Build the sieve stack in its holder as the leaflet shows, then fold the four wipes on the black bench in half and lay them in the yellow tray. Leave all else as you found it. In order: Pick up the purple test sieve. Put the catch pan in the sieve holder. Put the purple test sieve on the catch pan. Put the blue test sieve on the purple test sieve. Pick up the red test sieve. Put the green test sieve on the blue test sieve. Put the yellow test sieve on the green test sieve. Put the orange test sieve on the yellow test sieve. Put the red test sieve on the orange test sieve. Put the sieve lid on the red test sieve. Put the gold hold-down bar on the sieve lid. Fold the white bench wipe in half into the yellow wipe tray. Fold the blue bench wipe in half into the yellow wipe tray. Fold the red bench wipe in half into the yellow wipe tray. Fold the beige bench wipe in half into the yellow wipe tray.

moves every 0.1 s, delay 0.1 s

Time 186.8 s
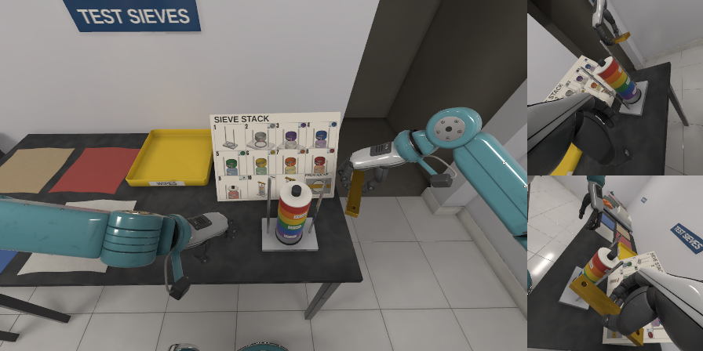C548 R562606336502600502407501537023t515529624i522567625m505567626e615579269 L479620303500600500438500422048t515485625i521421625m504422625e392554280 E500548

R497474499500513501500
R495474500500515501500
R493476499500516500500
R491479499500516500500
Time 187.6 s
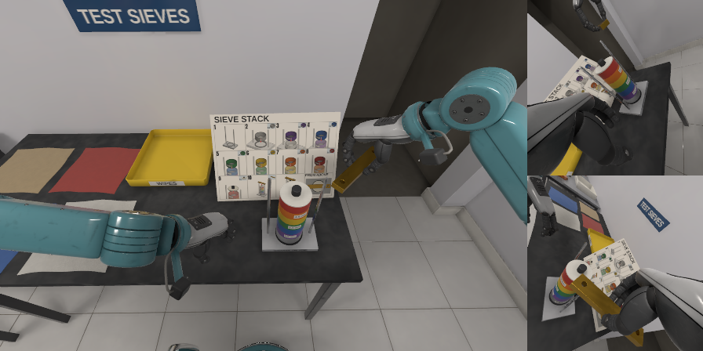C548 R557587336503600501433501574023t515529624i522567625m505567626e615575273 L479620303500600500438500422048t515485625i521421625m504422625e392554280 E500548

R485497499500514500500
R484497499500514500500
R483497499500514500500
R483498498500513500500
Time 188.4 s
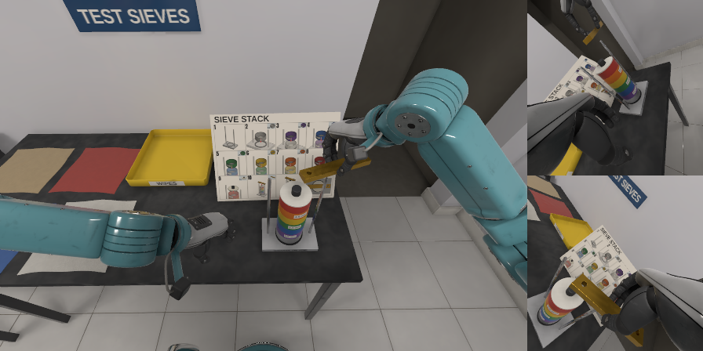C548 R544586335503600499468501595023t515529624i522567625m505567626e603577282 L479620303500600500438500422048t515485625i521421625m504422625e392554280 E500548

R480499498500511500500e482497513
R479500498500510500500e486492514
R478501498500510499500e486489515
R477503498500509499500e485490513
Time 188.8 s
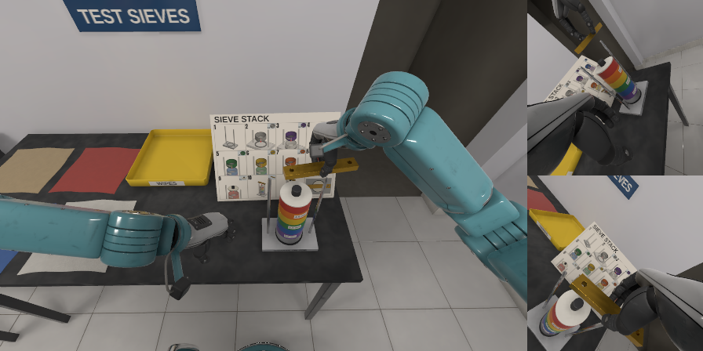C548 R535586334502600499485502599023t515529624i522567625m505567626e595576287 L479620303500600500438500422048t515485625i521421625m504422625e392554280 E500548

R478505498500507500500e487491511
R481506499500505500500e490492509
R489504499e495495505
Re499498502
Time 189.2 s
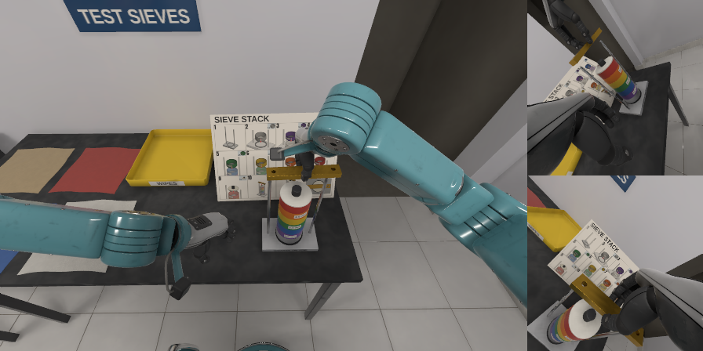C548 R526589333503600498496502600023t515529624i522567625m505567626e589573292 L479620303500600500438500422048t515485625i521421625m504422625e392554280 E500548

hold
hold
hold
R500500500501501501500
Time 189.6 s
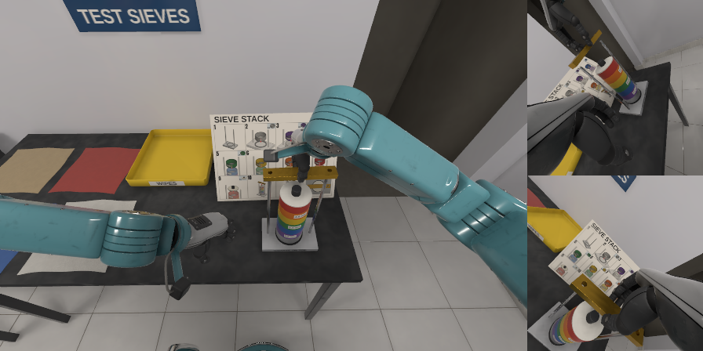C548 R525589333503600498496502600023t515529624i522567625m505567626e589572293 L479620303500600500438500422048t515485625i521421625m504422625e392554280 E500548

R500501500501501502500
R500502499501501502500
R499501499
R499502500501500501500
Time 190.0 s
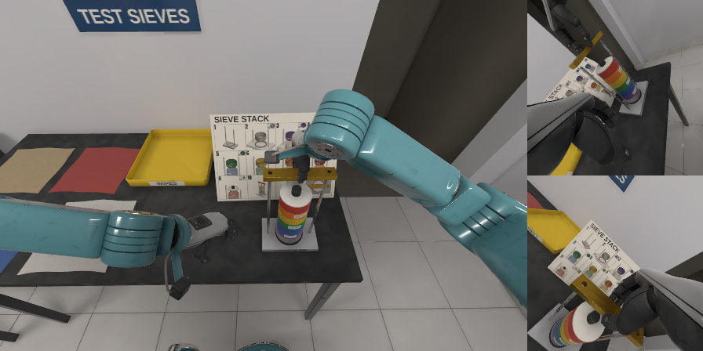C548 R525590333501600499497501600023t515529624i522567625m505567626e589573292 L479620303500600500438500422048t515485625i521421625m504422625e392554280 E500548

R499503500
R500504500
R500504499
R500504499
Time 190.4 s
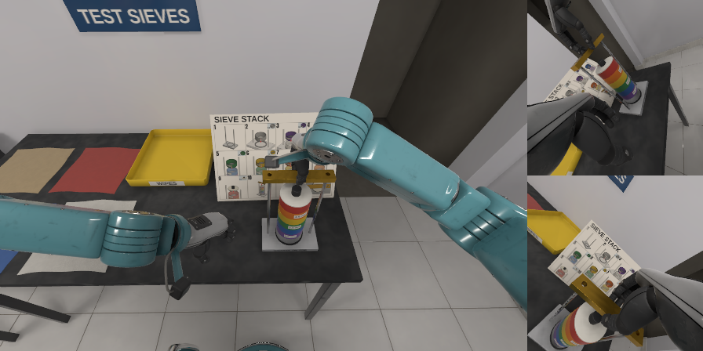C548 R525592333500600500497500600023t515529624i522567625m505567626e590574291 L479620303500600500438500422048t515485625i521421625m504422625e392554280 E500548

R500504500
R500504500
R500504500
R500503500t503519493i499488496m500491496
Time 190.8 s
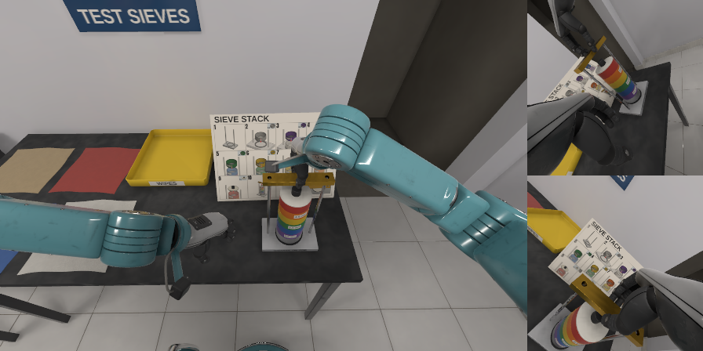C548 R525594333500600500497500600023t515529624i522567625m505567626e590576290 L479620303500600500438500422048t515485625i521421625m504422625e392554280 E500548

R500503500
R500504500
R500504499
R500504499
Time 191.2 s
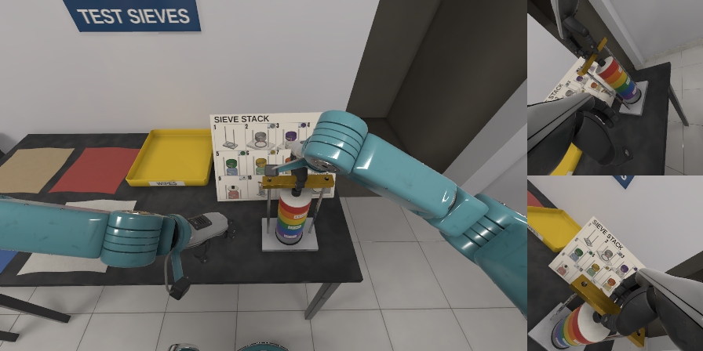C548 R525597333500600500497500600023t516529624i521566625m504566625e591577289 L479620303500600500438500422048t515485625i521421625m504422625e392554280 E500548

R500504499
R500504500
R500504500
R500504499
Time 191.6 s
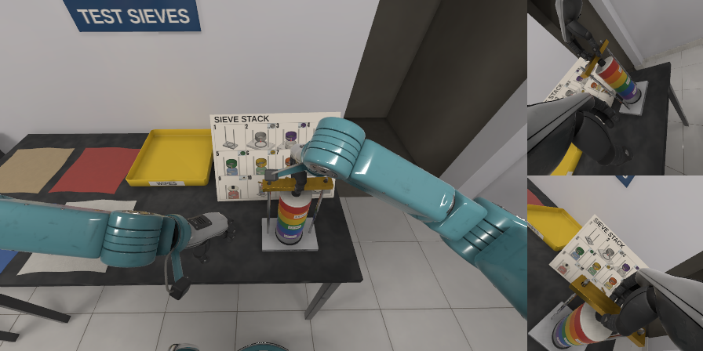C548 R525599333500600500497500600023t516529624i521567625m504567625e591578288 L479620303500600500438500422048t515485625i521421625m504422625e392554280 E500548

R500504499
R500504500
R500503500
R500503499t501519494
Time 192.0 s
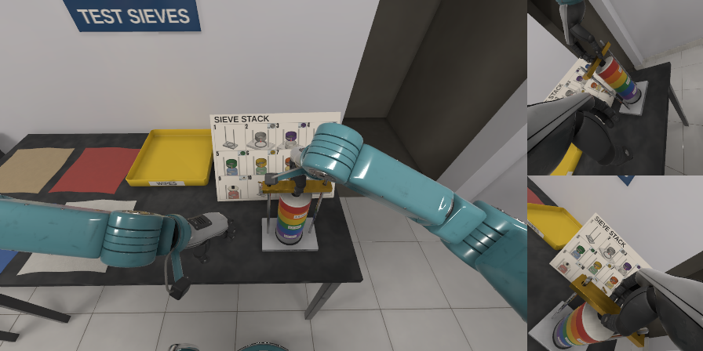C548 R525601333500600500497500600023t516529624i521566625m504567625e591579288 L479620303500600500438500422048t515485625i521421625m504422625e392554280 E500548

hold
R500498500
hold
R500499500
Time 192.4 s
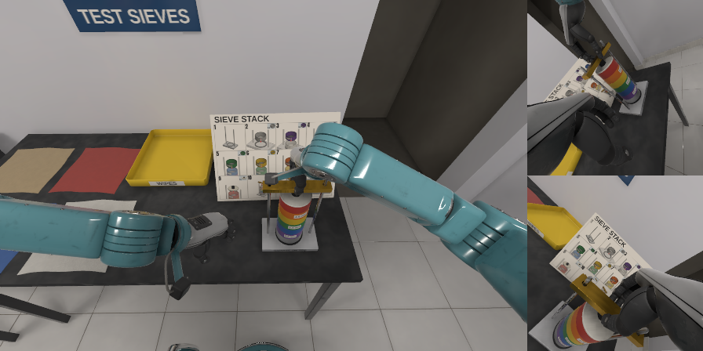C548 R525601333500600500497500600023t516529624i521566625m504567625e591579288 L479620303500600500438500422048t515485625i521421625m504422625e392554280 E500548

hold
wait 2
R500501500t501511497i500493498m500495498
Rt500501500i500499500m500499500
Rt500499500i500501500m500501500
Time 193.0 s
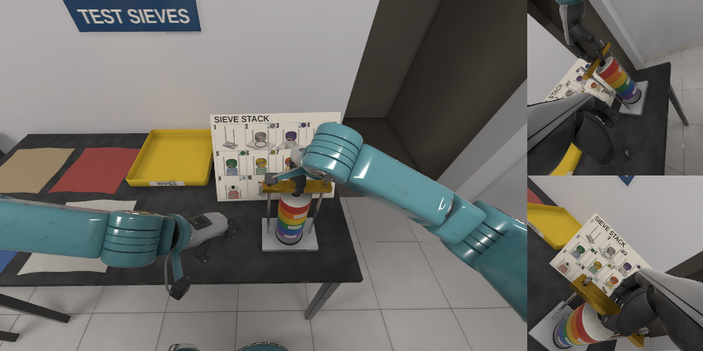C548 R525601333500600500497500600023t516529624i521566625m504567625e591579288 L479620303500600500438500422048t515485625i521421625m504422625e392554280 E500548

Rt500499500i500502500m500502500
Rt500498500i500502500m500502500
R500500499t500498500i500503500m500503500
Rt500491500i500508500m500507500
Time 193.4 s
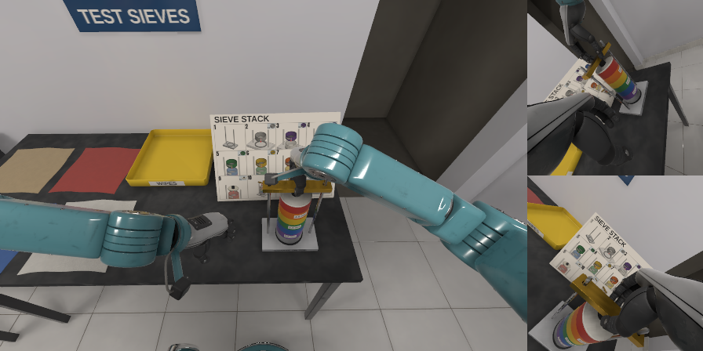C548 R525601333500600500497500600028t515526624i521569625m504569625e591579288 L479620303500600500438500422048t515485625i521421625m504422625e392554280 E500548

Rt500488500i500511500m500511500
Ri500508500
Rt500494500m500505500
hold
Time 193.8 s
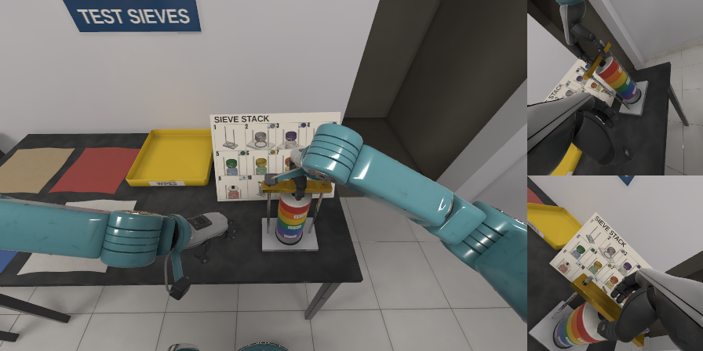C548 R525601333500600500497500600049t515515624i521579625m504580625e591579288 L479620303500600500438500422048t515485625i521421625m504422625e392554280 E500548

hold
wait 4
R500496500
R500489500
R500483500
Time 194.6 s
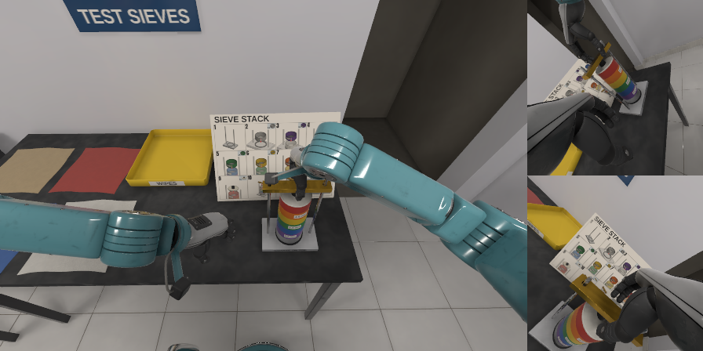C548 R525600333500600500497500600051t515514624i521580625m504580625e591578288 L479620303500600500438500422048t515485625i521421625m504422625e392554280 E500548

R500481500
R500482500
R500484500
R500485499
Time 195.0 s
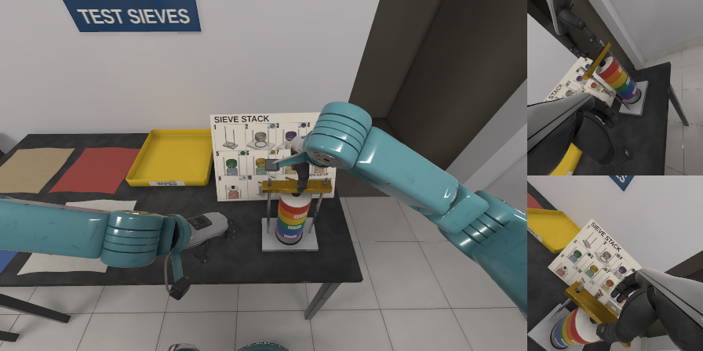C548 R525592333500600500497500600051t515514624i521580625m504580625e590576290 L479620303500600500438500422048t515485625i521421625m504422625e392554280 E500548

R503487497500499499500e504489505
R508490493500497499500e513487502
R515491489500497500500e522486498
R519493486500496500500e528485494
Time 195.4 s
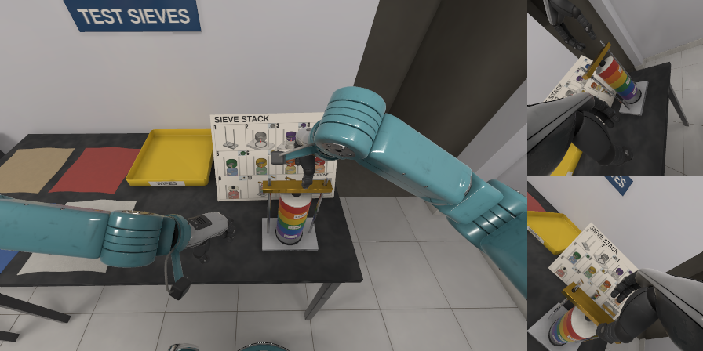C548 R527587331501600501495499600051t515514624i521580625m504580625e592571292 L479620303500600500438500422048t515485625i521421625m504422625e392554280 E500548

R521495486500496500500e529487491
R521498487499497500500e527493488
R521500489499497500500
R520501490499497500500
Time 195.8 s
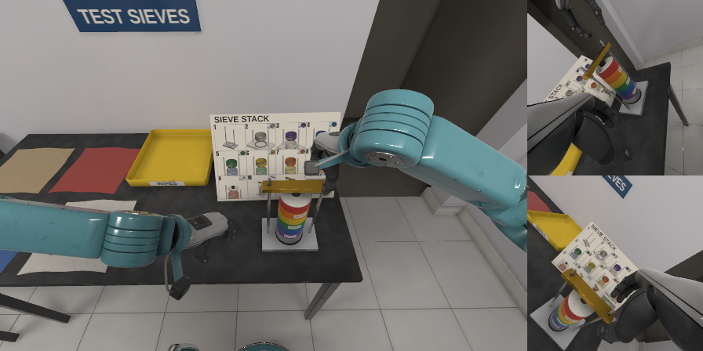C548 R536586325501600501489499599051t515514624i521580625m504580625e604566289 L479620303500600500438500422048t515485625i521421625m504422625e392554280 E500548

R520501491500498500500
R520502492500498500500
R520503493500498500500
R519504494499498500500
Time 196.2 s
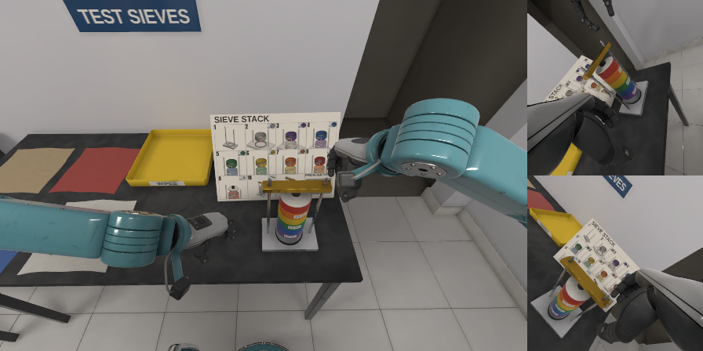C548 R545586322501600501486499599051t515514624i521580625m504580625e613566281 L479620303500600500438500422048t515485625i521421625m504422625e392554280 E500548

R519505495499498500500
R518505495500498500500
R517506496500498500500
R516507497500498500500
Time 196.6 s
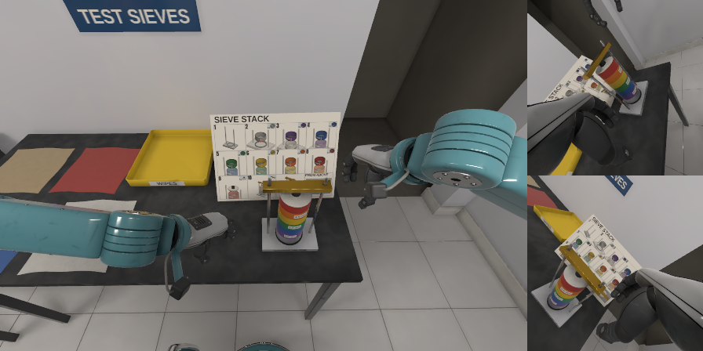C548 R553588319500600500483500599051t515514624i521580625m504580625e622564273 L479620303500600500438500422048t515485625i521421625m504422625e392554280 E500548

R516507497500498500500
R513506498
R507503499
hold
